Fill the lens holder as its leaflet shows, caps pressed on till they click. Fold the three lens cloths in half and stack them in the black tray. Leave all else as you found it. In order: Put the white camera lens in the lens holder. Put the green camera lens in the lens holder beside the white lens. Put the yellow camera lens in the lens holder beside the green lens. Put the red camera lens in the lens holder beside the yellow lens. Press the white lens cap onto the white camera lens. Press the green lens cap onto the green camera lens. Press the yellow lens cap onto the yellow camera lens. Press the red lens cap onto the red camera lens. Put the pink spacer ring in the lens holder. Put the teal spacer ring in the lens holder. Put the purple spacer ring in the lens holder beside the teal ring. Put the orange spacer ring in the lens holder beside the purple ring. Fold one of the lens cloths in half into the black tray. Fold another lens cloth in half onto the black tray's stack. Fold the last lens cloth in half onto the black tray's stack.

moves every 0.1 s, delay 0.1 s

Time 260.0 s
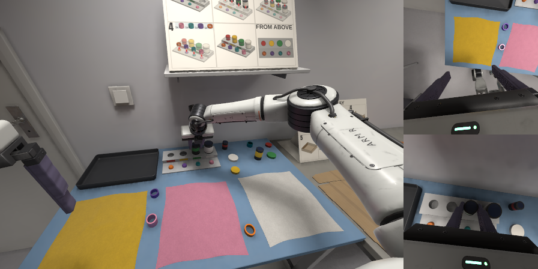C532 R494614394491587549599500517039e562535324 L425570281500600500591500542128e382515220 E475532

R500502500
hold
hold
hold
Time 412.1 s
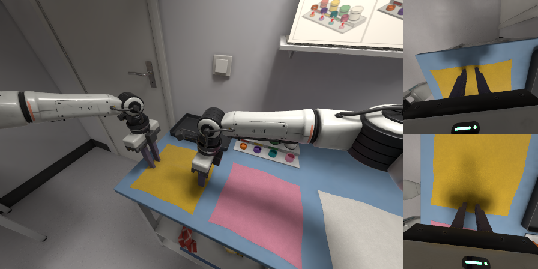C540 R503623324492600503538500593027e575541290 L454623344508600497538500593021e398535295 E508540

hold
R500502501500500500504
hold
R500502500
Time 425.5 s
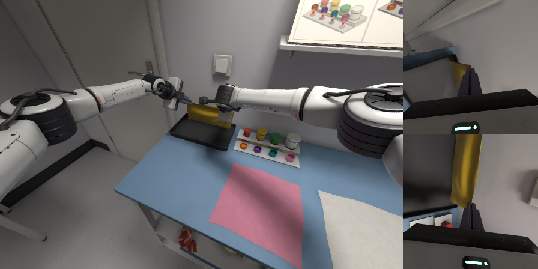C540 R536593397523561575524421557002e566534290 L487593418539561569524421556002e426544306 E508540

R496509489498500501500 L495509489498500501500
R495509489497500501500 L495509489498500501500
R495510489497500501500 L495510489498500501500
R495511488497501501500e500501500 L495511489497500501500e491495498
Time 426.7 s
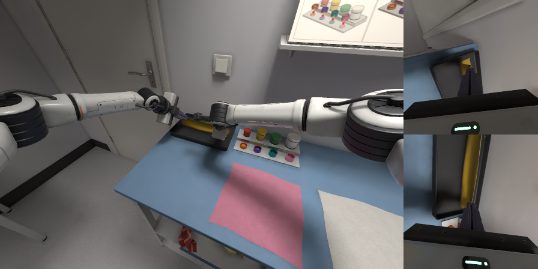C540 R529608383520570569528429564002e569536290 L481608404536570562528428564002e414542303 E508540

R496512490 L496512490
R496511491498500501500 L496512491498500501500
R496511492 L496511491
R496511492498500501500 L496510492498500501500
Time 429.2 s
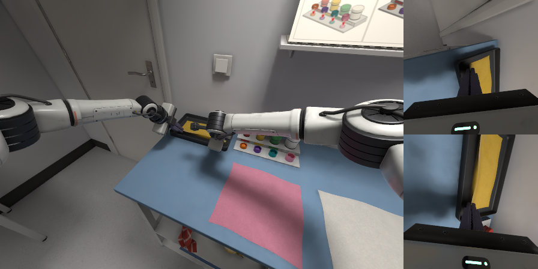C540 R525619373516579559532440573002e570540290 L476619394532579552532439573002e411543302 E508540

hold
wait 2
R500500500500500500512 L500500500500500500512
hold
hold
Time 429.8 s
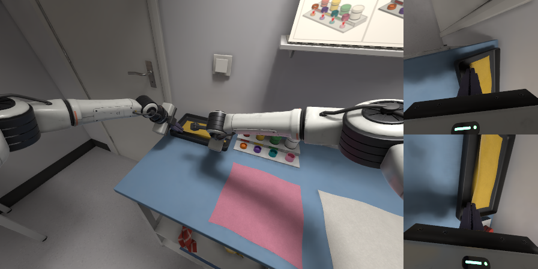C540 R525619373516579559532440573002e570539290 L476619394532579552532440573002e411543302 E508540

hold
hold
hold
R500499500 L499499499
R499496498 L499496498
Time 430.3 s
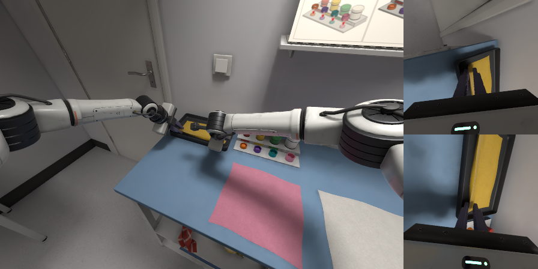C540 R525619372516579559532440573014e570539290 L476619394532579552532440573014e411543302 E508540

R498493496 L498493497
R498490495 L498491495
R498488495 L497489494
R497487494499500501500 L497487493499500500500
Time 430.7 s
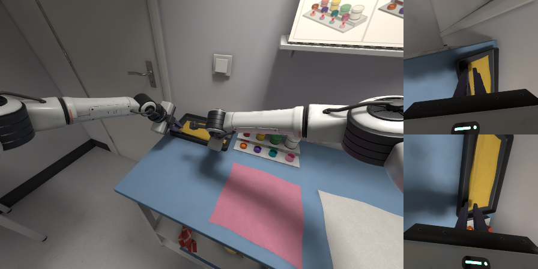C540 R524616371516579559532439573014e571538290 L475616392532579552532439573014e409541301 E508540

R497484493497500502509 L497484493497500501509
R497478492493500503500 L497479493492500503500
R497476492489500504514 L497475493489500505514
R497477494489500504500 L498477493490500505500
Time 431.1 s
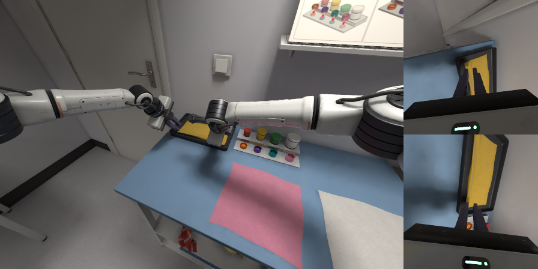C540 R523609368514583555533444576014e573533289 L474609389530583548533444576014e408537300 E508540

R498482495491500504516 L499482495492500504500
R498488497494500503500 L499488497494500502500
R500493499 L500493498496500501500
R500498499499500500500
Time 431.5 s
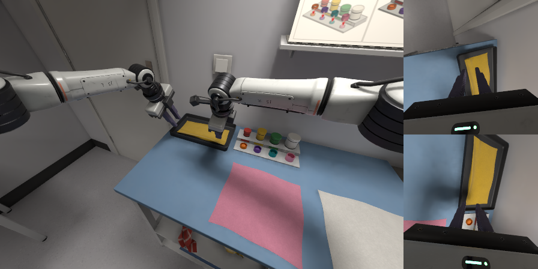C540 R522601366509590543536457583030e573530289 L473601387525590537535456583028e412533302 E508540

L499499500500500500503
hold
hold
hold
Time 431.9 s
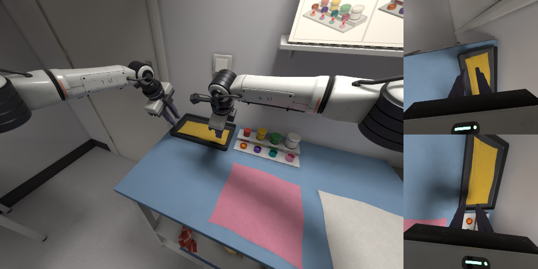C540 R522600366509590542536458583030e573530289 L473600387525590535536457583031e413532302 E508540

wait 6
R502500497 L503501497499500501500
R506501492499500501500e509495498 L506501492
R512502485497500501500 L512502485498501501500
R516503478496501501503 L516503478496501501500
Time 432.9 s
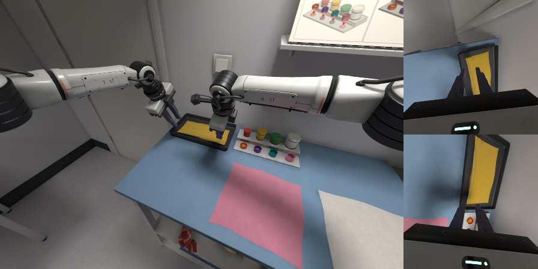C540 R524600363508591541536459584030e577528288 L475600384524591534536459584031e413532302 E508540

R520504471495501502500 L521505472495501502500e506491501
R524505466495501503500 L524505467495501503503
R525505464494501503500 L526505465494501503500
R525506464493500502500 L526506465494500502500
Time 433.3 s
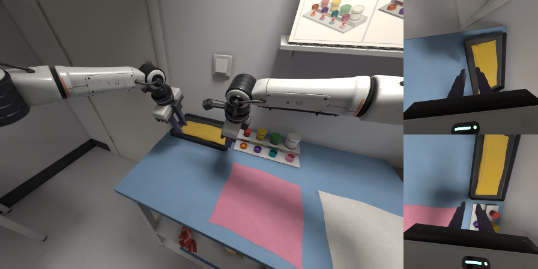C540 R531602352506593536538464585033e588527284 L483602373522593529538465585031e415529302 E508540

R525506465494500502500 L526506466494500502500
R526506464494501502500 L525505466494501502500
R526506464493501502500 L526505465494501502500
R525506464493501502503 L526505465494501503500
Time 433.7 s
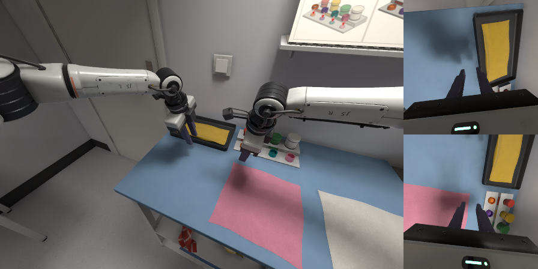C540 R542605336503596528540473588033e603527277 L494605358519596520540473588034e420527303 E508540

R525505464494501503500 L526506465494501503503
R525505464494501503504 L526506465494501502500
R525506464494501502500e526502473 L526505465494501502500e521496503
R525506465494501502505e524502472 L525505466494501502500
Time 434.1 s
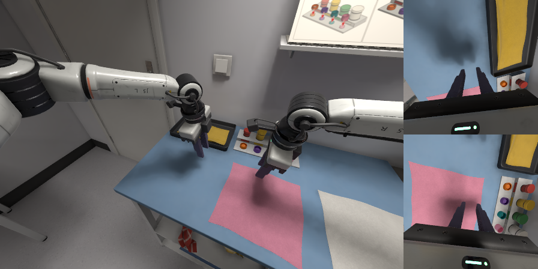C540 R553607320499598520542482589033e616529266 L505607343515598512542483589037e428526305 E508540

R525505465493500502500e524504470 L525505466495501503500
R525505465493500502500 L526506466495501503500
R523505467494501502500 L524505469495500502500
R521505470495501502500 L521504472495500502503
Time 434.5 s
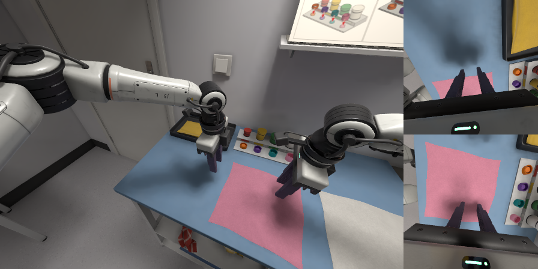C540 R564609305495599511543492590038e627531252 L517609328511599504544491590037e439524306 E508540

R517504476496501502500 L517503477496501501500
R513504481497500501500 L514504481496501501500
R509505486497500500500 L510505486
R507508491 L507507491
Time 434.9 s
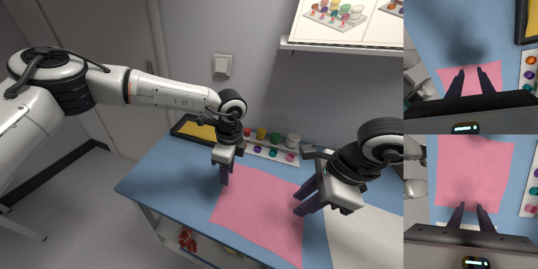C540 R572611293492600506544498590038e633535240 L525611316508600497544499590040e448526306 E508540

R504511495499500500500 L503511495499500500500
R502513498 L501514498
R500512500 L500512500
R500508500 L500508500
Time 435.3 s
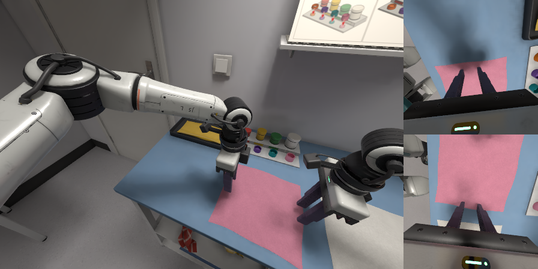C540 R574616291492600504544500590038e634537239 L526616314508600496544500590040e449529306 E508540

hold
R500501500
hold
hold
hold
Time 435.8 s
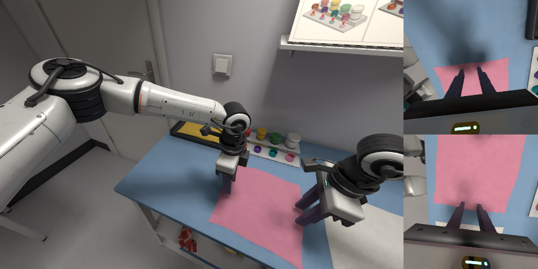C540 R574617291493600504544500590038e634537239 L526617315508600496544500590040e449529306 E508540

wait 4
R500503500 L500503500
R500505500 L500506500
R500507500 L500507500
R500508500 L500508501
R500508500 L500508500
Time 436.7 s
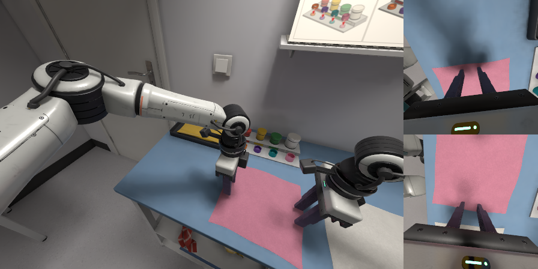C540 R574619291493600504544500590038e634538239 L526619315508600496544500590040e450530306 E508540

R500508500 L500508500
R500507500 L500507500
R500505500 L501505500
L500503500
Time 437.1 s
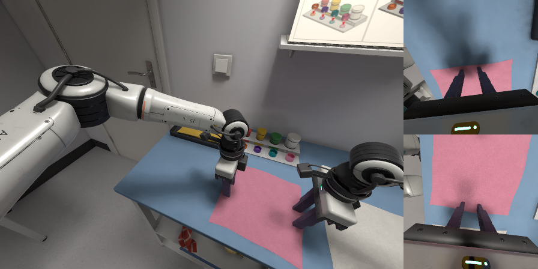C540 R574623291493600504544500590038e634539240 L526623315508600496544500590040e450532307 E508540

R500502500 L500502500
R500502500500500501503
Re500497501
hold
